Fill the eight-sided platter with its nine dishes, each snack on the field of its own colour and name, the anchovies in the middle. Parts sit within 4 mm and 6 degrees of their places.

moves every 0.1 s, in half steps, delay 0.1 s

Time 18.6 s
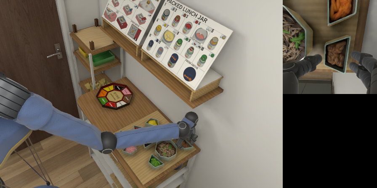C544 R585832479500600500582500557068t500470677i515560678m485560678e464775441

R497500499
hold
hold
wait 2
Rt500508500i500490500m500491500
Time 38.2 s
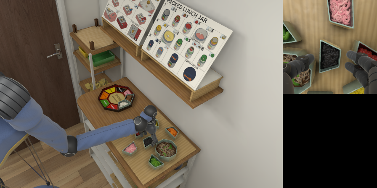C544 R527829485499600500442500582071t500453677i515547678m485546678e410798448

R499524498t500506500i500494500m500495500
R497512499t500507499i500495499m500495500
Rt500514496i500490497m500489498
Rt500523493i500482496m500482496
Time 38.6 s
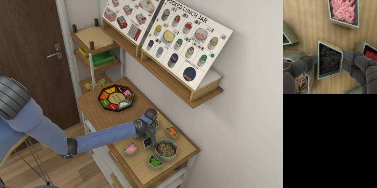C544 R527833485499600499442500582057t500461676i515540678m485540678e409798446

Rt500523493i500482496m500481496
R497488499t500524493i500480496m500479495
R497468499t500523494i500481496m500480496
R497444503501504497500t500522494i500482496m500482496
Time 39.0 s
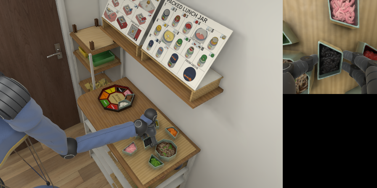C544 R527830485500600500442500582054t500462676i515538678m485538678e409798447

R491420510505510491500t500521495i500484497
R484418524506522489500t500520495m500483496
R475446549507542495500t500519495i500485497
R470478569504558500500m500484497
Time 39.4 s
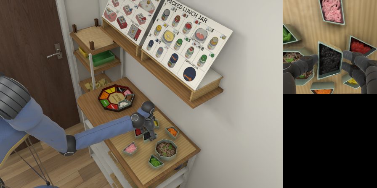C544 R524816491505600503458499591054t500462676i515538678m485538678e407798450

R468494576503564503500t500519496
R468498576504566505500m500485497
R467496578506566504500t500518496
R467496576506566504500i500486498
